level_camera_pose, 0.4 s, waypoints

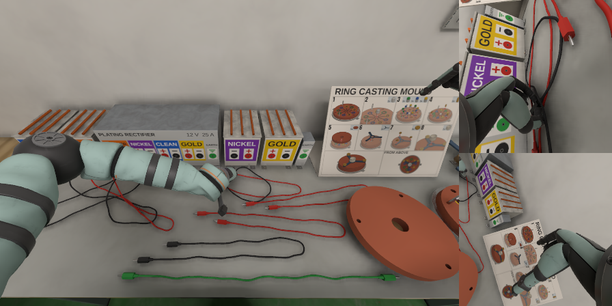R 409 165 288, 27 96 11, -36 0 93, 61, tips 13 -11 103, 13 89 104, 5 37 63. L -25 506 359, -32 88 35, -73 0 -68, 3, tips 13 -26 90, 16 -45 92, 6 -38 53. Base. Head 0 34. Camera 508, 0 72 70, 100 0 0
R602541322527596511464500593061t500500500i500500500m500500500 L494627340468588535427500432003t500500500i500500500m500500500 B500500500 E500500

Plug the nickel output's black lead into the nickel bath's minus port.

R602541322527596511464500593060m500500501 L494620340468588534427500431000t505475484i506524478 B500499500
